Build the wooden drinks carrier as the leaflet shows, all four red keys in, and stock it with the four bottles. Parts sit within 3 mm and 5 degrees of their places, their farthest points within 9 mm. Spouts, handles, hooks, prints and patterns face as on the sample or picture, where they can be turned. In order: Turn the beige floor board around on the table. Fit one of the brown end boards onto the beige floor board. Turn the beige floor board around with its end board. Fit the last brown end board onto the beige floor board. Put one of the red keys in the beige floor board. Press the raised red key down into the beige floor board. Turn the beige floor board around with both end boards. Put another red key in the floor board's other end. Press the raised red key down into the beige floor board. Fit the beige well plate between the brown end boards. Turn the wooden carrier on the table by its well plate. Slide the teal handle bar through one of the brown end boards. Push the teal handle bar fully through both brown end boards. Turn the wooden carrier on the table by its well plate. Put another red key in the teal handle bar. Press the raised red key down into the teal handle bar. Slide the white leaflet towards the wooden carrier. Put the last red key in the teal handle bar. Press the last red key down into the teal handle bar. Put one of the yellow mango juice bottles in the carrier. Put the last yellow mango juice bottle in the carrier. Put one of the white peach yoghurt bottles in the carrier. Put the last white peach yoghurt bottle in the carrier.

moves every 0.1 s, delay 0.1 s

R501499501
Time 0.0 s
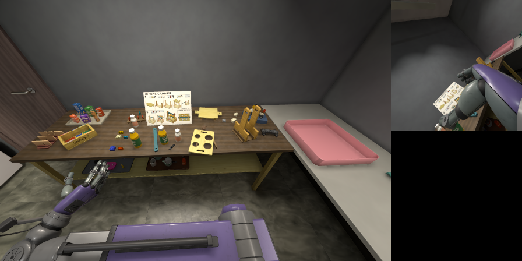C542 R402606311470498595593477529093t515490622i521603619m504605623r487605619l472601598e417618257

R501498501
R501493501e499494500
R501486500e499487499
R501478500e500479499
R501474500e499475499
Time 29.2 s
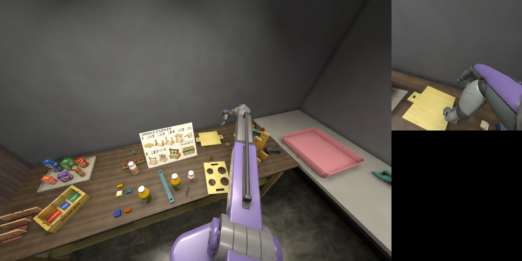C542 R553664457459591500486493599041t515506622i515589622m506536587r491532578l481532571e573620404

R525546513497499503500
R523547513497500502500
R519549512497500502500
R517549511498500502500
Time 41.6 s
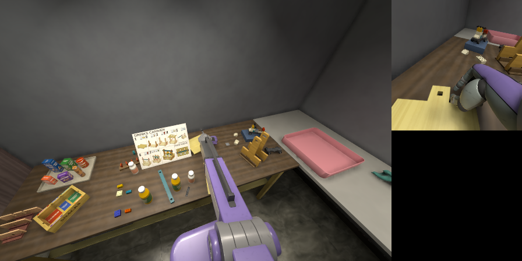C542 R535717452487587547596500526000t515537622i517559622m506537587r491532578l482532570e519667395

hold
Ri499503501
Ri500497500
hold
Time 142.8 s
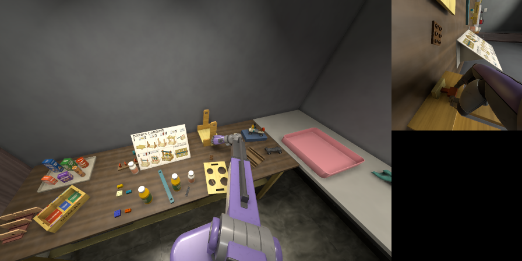C542 R540708444475562574405498469002t515532621i515565622m507533570r492529564l483531557e571666394

hold
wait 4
R500503501499500501500
R501505501498500501500
R501506501497500502500
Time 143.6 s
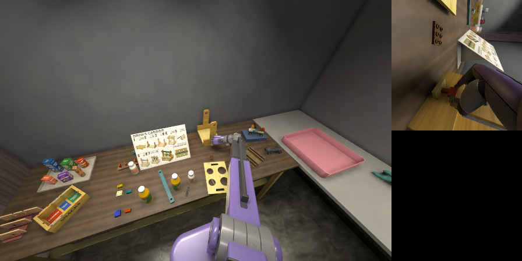C542 R539708444475562574405499469002t514532621i515566622m507533570r492529564l483531557e571666394

R502506501497500502500
R501505501
hold
hold
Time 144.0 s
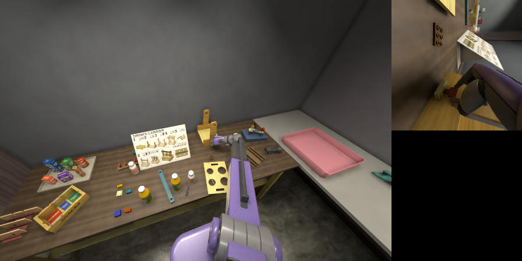C542 R540710444474564572405495469002t513532620i515566622m507533570r492529564l483531557e572668395

R501507502498500501500
R501511502496500501500t507530486
R501513502495500501500
R501514502495500501500
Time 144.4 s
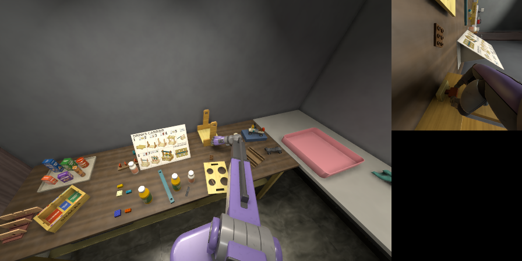C542 R540711444473565571405494470002t512533620i515566622m507533570r492529564l483531557e573669396

Rt508530485
R500512503498500500500
hold
hold
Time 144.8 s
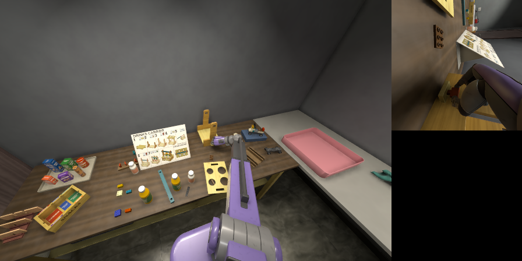C542 R540712444472567569405491471001t510534619i515567623m507533570r492529564l483531557e573670398

R499508503
R499507503t507522491i505472491
R499506503t502508497i501490498r500500499
Rt499500500i500501500r500500499
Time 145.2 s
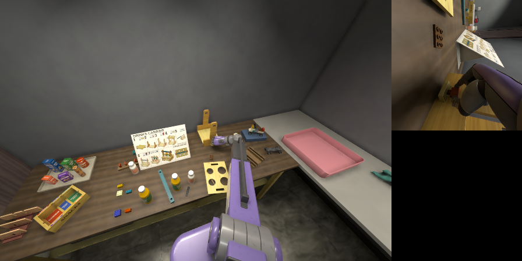C542 R540712444473567569405491471001t510534619i516568623m507533570r492529564l483531557e573670398

Rt500499500r499500500
Rt501498501r499500500
Ri500499500r500500499
Rt502495501i500501500r500500499
Rt504489503i500504500m500500504r500500503l500500504
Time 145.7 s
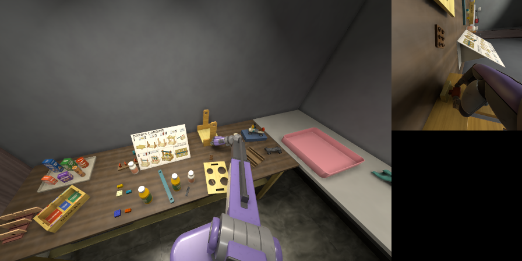C542 R540713443473568569405491471003t508534618i515571623m507533570r492528565l483531557e573670397

Rt507485504i501506500m499501505r500501507l500500505
Rt507484504i500504500m499502511r500501505l500501510
R500500500t506486503i500501500m499501506r499503506l500500505
R501494496t504490502i500498500m500501504r499502505
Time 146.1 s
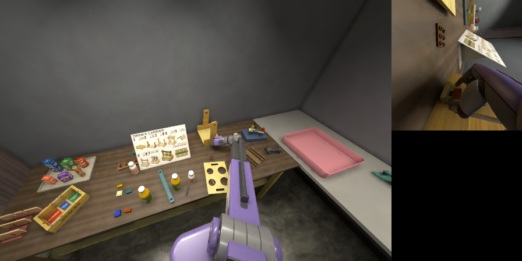C542 R540713444473568568405492470017t515523621i515576623m507533576r492529570l483531562e573671397

R503488491t501497501i500497500m500501503r499502504l500501502
R504481487t498504500i500498500l500501502
R504479485t497507499m500501503r500500503l500501506
R504481486t497506499m500501503r500500501l500501502
